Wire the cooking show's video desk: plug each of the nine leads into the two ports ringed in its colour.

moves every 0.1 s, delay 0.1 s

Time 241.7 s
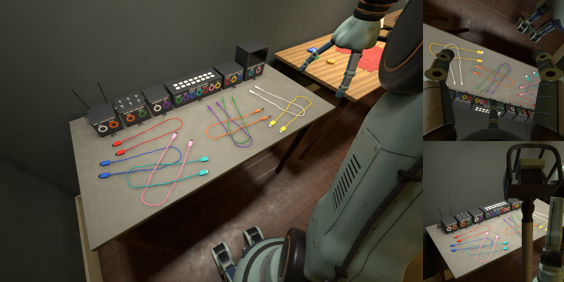C552 R590573368500600499409499459142t500418647i571541647m429541647e554513288

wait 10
R500503500
R500510500e500509500
R500518500e500518500
R500523499e499522501
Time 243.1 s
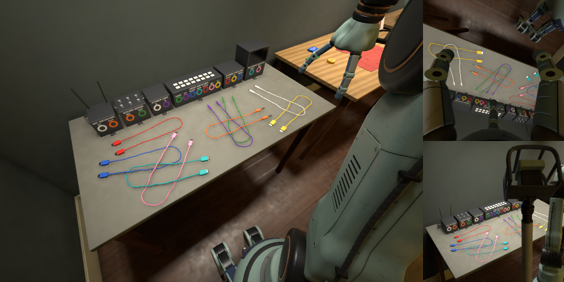C552 R590574367500600499409499459142t500418647i571541647m429541647e554512288

R500524500e499521500
R500523501e499521501
R500518500e499520501
R500509499e499516500
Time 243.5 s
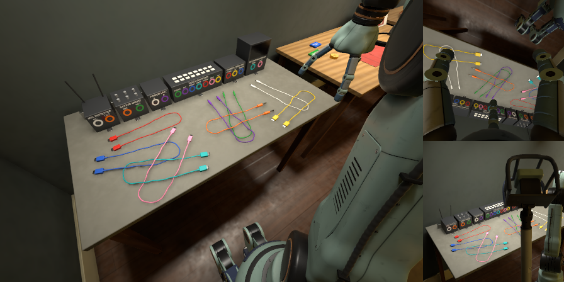C552 R590575367499600499409499459142t500418647i571541647m429541647e554512288

R500502500
hold
hold
hold
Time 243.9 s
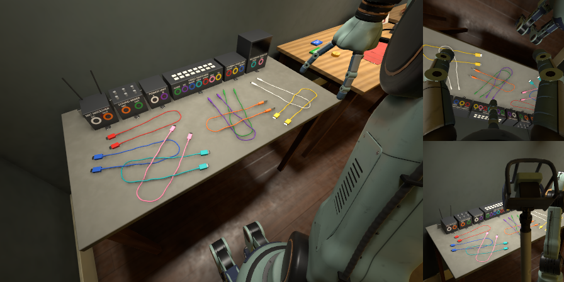C552 R590573366500600499409499459142t500418647i571541647m429541647e554514287

Rt500501500i499500500m501500500
R498503499500504500500t500512500i490494500m510494500
R495507499500509500500
R491513498500516500500t500511500i491495500m509495500
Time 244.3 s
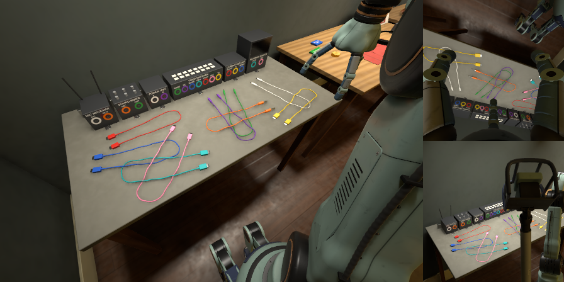C552 R590574366500600499407499463135t500425647i565538647m435538647e554514287

R487518497500523500500t500507499i491495499m509495499
R483522497500529500500t500506500i491495500m509495500
R481525497500533500500t500505500i491495500m509495500
R481527496501534500500t500506500i490494500m510494500
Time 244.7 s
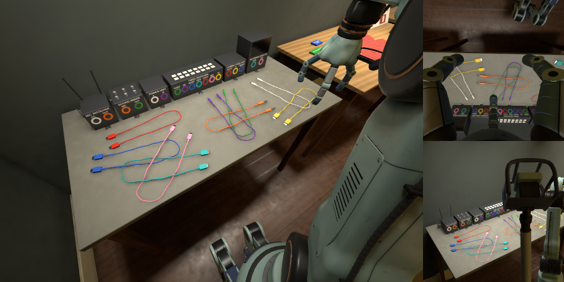C552 R583582365500600499400500500111t500435647i554531647m446531647e551513285

R480527496501535501500t500507500i490494500m510494500
R480526496500534501500t500508500i490494500m510494500
R481527497500535500500t500508500i490494499m510494499
R481526497500534500500t500508500i490494495m510494495
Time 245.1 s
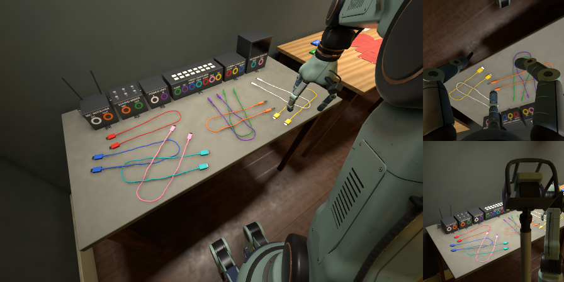C552 R575594363500600500414500550088t500443647i543525647m457525647e549512282

R481526496500534501500t500508500i490494491m510494491
R481526496500535501500t500508500i489494487m511494487
R480526496500535500500t500511495i490494490m510494490
R480526496500534500500t500512491i491495494m510495494
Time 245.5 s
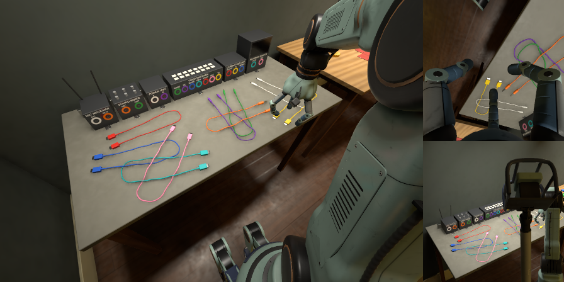C552 R566606362500600500451500587061t500453647i529517636m471517636e547512282

R481526496501534501500t500512489i491495498m509495498
R483524497501531501500t500513490i495497499m505497499
R485520497500527500500t500510494i495497500m505497500
R489514498500519500500t500507497i496497500m504497500
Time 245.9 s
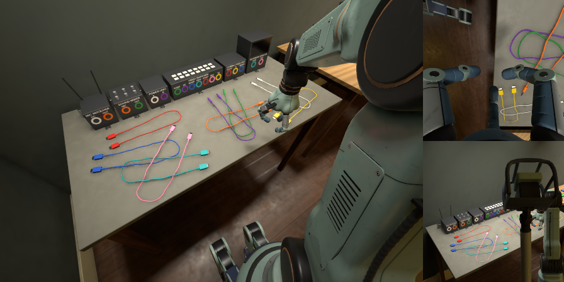C552 R557618360500600500502500600035t500471634i520512633m480512633e546512284

R494509499500512501500t500505499i496498500
R497504500500506501500t500504500
Rt500505500
R500500500t500504499i498499499m502499499
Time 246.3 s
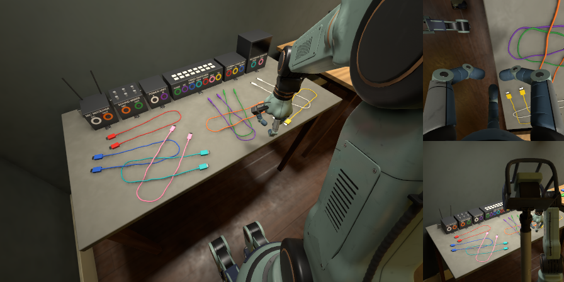C552 R555620360500600500513500599026t500476633i517510633m483509633e545513285

Rt500508496i492495494m509495494
Rt500502499i497498499m503499499 B501500501
Rt500506498i493496496m508496496 B507504504
Rt500499502i504503503m495503503 B519511511
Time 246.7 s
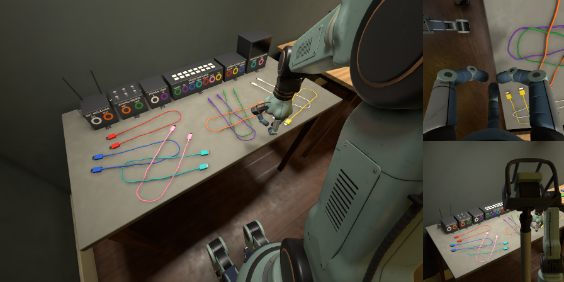C552 R555620360500600500513500599014t500482631i512507630m488507630e545513285

B533519520
B543524526
B548527529
B549528529
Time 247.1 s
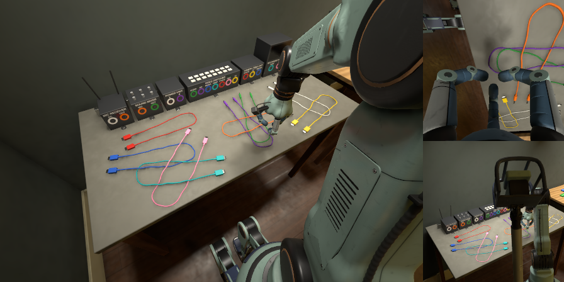C552 R556620360500600500513500599021t500481632i515509632m484509632e548513283

B545526527
B536520522
B523513515
B509505506
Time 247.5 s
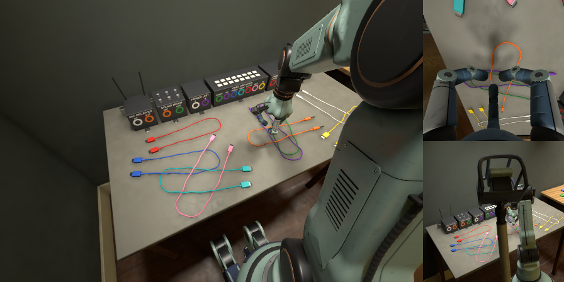C553 R556620359500600500513500599022t500481632i516510632m484509632e548513283

hold
hold
hold
hold
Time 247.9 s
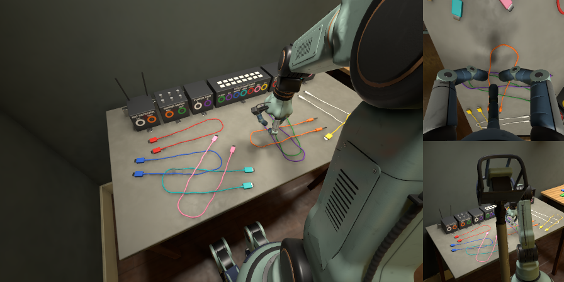C552 R555620360500600500513500599022t500481632i516510632m483509632e545513285

hold
hold
R500505500
R500512500
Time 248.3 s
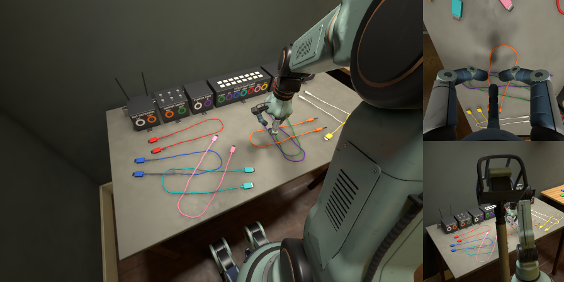C552 R556620360500600500513500599022t500481632i516510632m483509632e545513285

R500521499
R500526499
R500523500
R501516499
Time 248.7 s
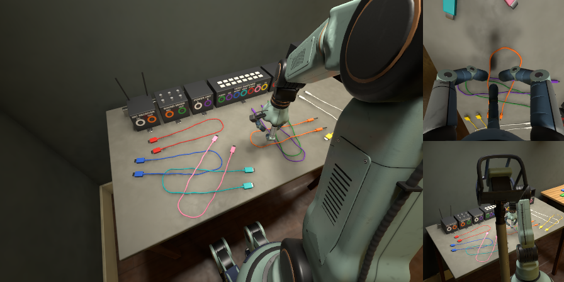C552 R556630359500600500513500599022t500481632i516510632m483509632e546514289

R501507499
R500502500
hold
hold
R497507499
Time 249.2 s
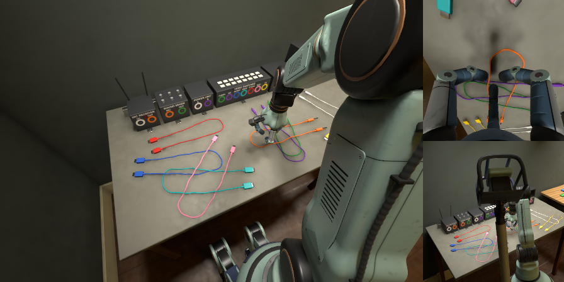C552 R556633359500600500513500599022t500481632i516510632m483509632e546515291

R494517499
R492526498
R492530499
R495524499
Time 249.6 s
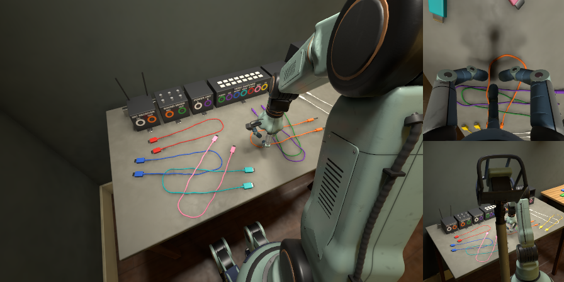C552 R553639359500600500513500599022t500481632i516510632m483509632e546517295

R498514499
hold
R500501500
hold
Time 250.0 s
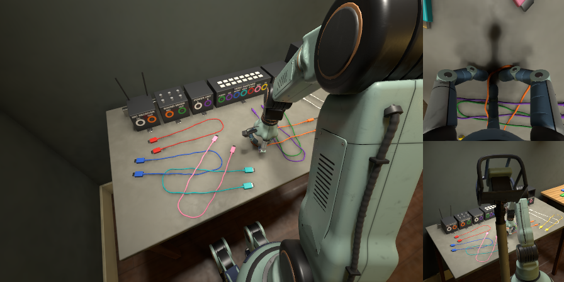C552 R552647358500600500513500599022t500481632i516510632m483509632e545520299

hold
R500501500t500506500i496497500m504498500
hold
Rm504498500
Rt500504500i496498500m504498500
Rt500504500i496498500m504498500
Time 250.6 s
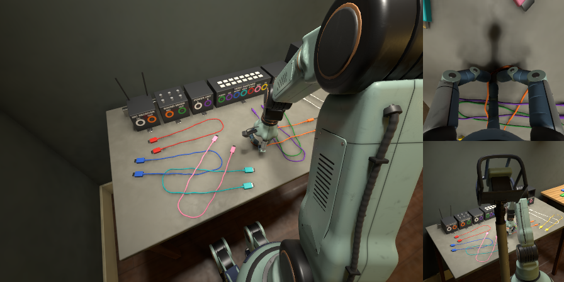C552 R552647358500600500513500599013t500486632i513507632m487508632e545520299

Rt500504500i496498500m504498500
Rt500504500i496498500m504497500
Rt500504500i496498500m504497500
Rt500505500i496498500m504497500
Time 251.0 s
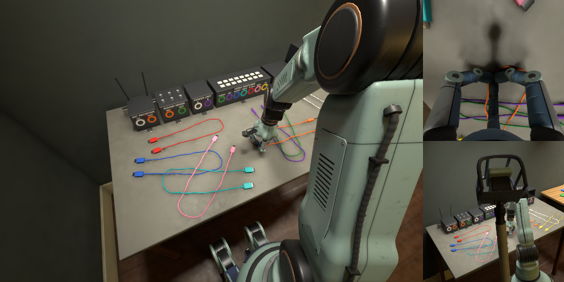C552 R552647358500600500513500599004t500491632i508505632m491506632e545520299

R500499501i496497500m504498500
R501494501t500502499i497498498m503498498
R502488502t500503498i496497497m504497497
R508481507t500504497m505497496
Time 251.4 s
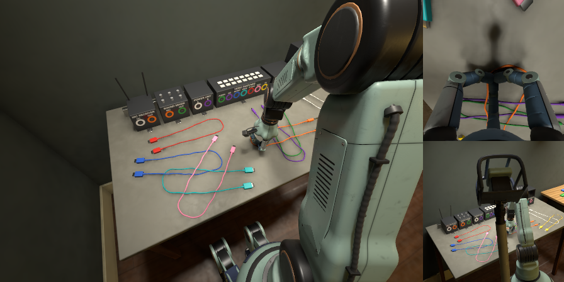C552 R552646359500600500513500599000t500493634i507505634m493504634e545519299

R514474513
R521465520
R525456526
R527452527
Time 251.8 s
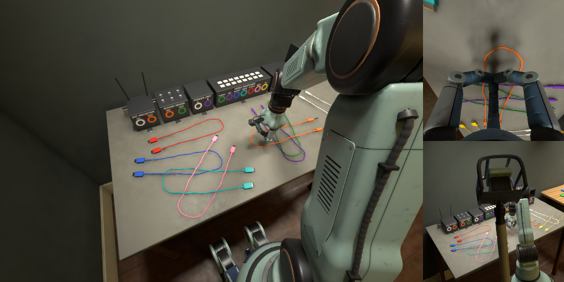C552 R558634364500600500513500599000t500493634i507504634m493504634e547518296

R527450526
R523447523
R518445519
R512444514
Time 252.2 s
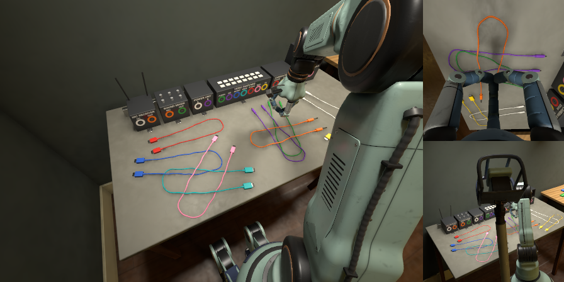C552 R569612375499600500513500599000t500493634i507504634m493504634e550518296

R508442510
R504442506
R502442504
R501442503501500499500
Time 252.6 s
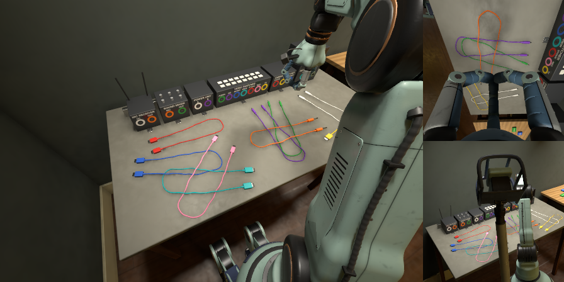C552 R573583380500600500513500599000t500493634i507504634m493504634e552518296

R501443504503500499500
R501446503505500499500
R501448503506500499500
R500456501506500500500
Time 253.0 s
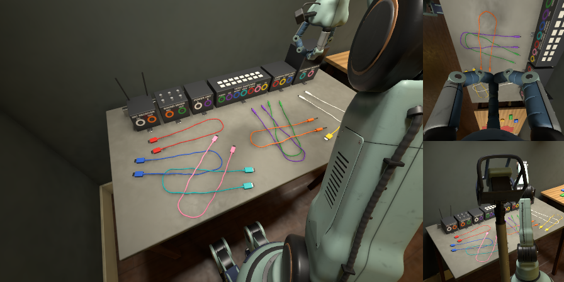C552 R574562382501600505513495599000t500493634i507504634m493504634e553518296

R499465501507500500500
R500467501509500499500
R499466500510500498500
R499462499511500498500
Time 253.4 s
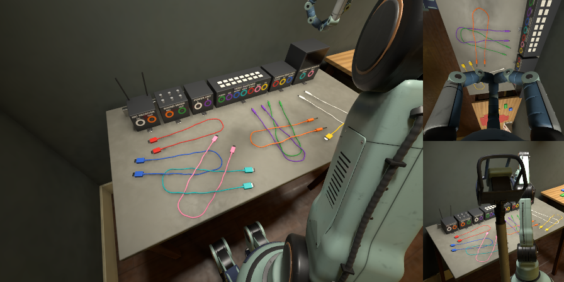C552 R574544383502599516513484598000t500493634i507504634m493504634e553517295

R499460499512500498500
R500467500512500498500
R500479500511500499500
R500490500
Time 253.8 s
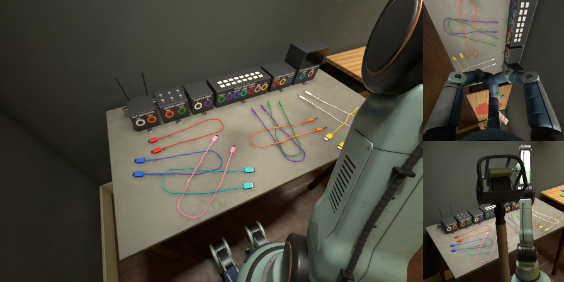C552 R574528383505594533512467594000t500493634i507504634m493504634e553515291

R500497499502500500500
hold
hold
hold
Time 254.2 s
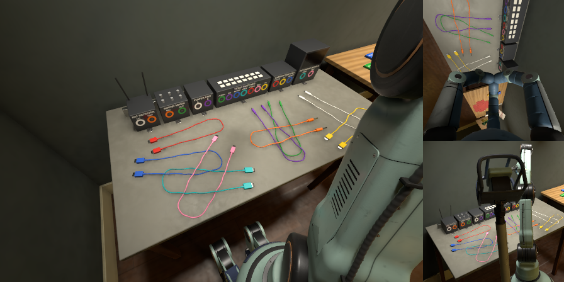C552 R574525383505592538512462592000t500493634i507504634m493504634e552514287

hold
hold
R501501500
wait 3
R497500500501498499500
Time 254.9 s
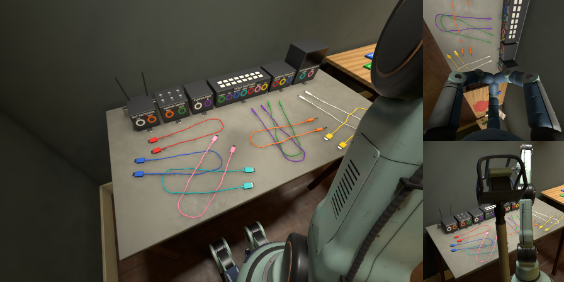C552 R574526383505592538512462592000t500493634i507504634m493504634e552514287

R494500500502496498500
R488499499502492497500
R482499499500488496500
R478500500498484495500
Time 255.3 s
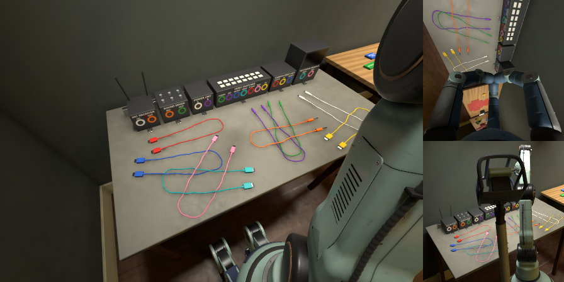C552 R571525383505591540502460591000t500493634i507504634m493504634e550512285

R475500501497481495500
R470500500495478494500
R465500499494475493500
R461501499494472492500
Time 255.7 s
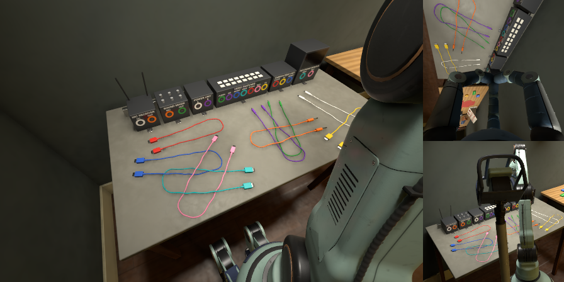C552 R558525383501593536471466589000t500493634i507504634m493504634e548513286

R457501499496469492500
R456501498498467493500
R455500498500466493500
R458501498501469493500
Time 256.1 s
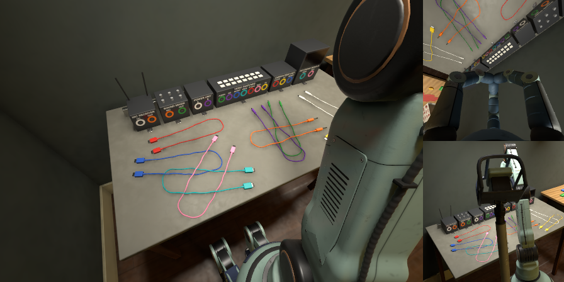C552 R539526382497595531429476566000t500493634i507504634m493504634e545515290

R462505498501472493500
R467511498501475495500
R474517499501479496500
R481518499499482496500
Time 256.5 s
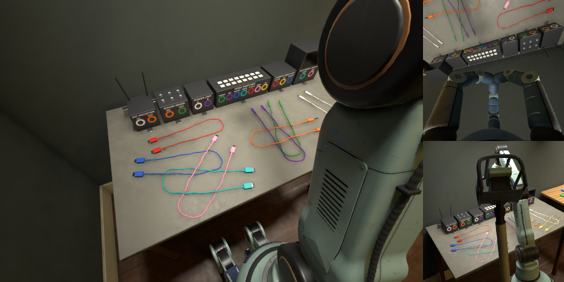C552 R523529381494595530407484532000t500493634i507504634m493504634e541515289

R488516499498486496500
R498517499495490496500
R509519497491492496500
R519523497489495496500
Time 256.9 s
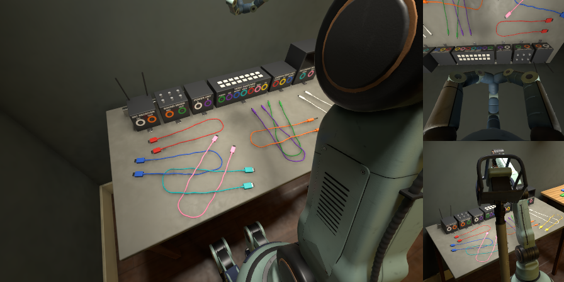C552 R520537380494597524401491513000t500493634i507504634m493504634e540515288

R526527498488498496500
R532529497488500497500
R537531497489500497500
R542532496492500498500
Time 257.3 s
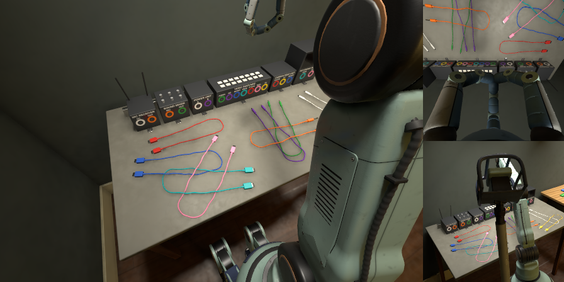C552 R532549378498600506401498511000t500493634i507504634m493504634e542516292

R545533495495500499500
R546534495
R547539495
R546541496
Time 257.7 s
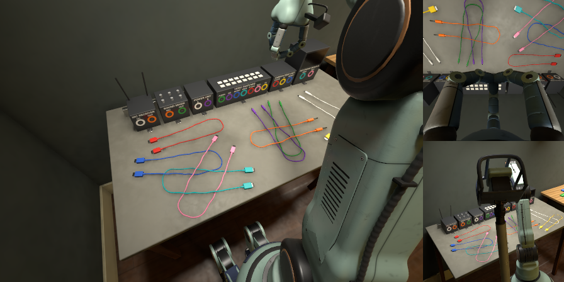C552 R552565376499600500401499511000t500493634i507504634m493504634e546515290

R545544496
R545546496
R545547495
R544547496
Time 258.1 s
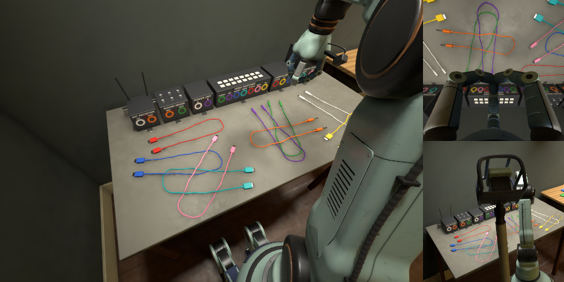C552 R572584374499600500401499511000t500493634i507504634m493504634e550514289

R544547496
R542547496
R540547496
R538545496
